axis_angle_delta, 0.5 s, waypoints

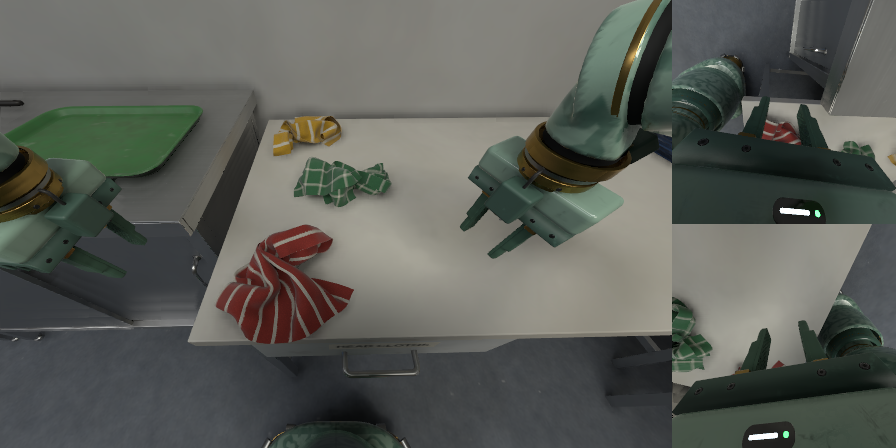R 415 -208 942, 10 0 -100, -87 -48 -8, 40. L 393 293 930, 11 1 -99, 99 -10 10, 40. Base. Head 0 50. Camera 225 0 1194, 64 0 -77, 0 -100 0

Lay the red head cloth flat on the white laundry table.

right position: -2.3 15.1 -4.8; rotation: -0.05 0.13 0.99 32.9
left position: -1.8 -7.9 -3.9; rotation: 0.03 0.55 -0.84 8.8
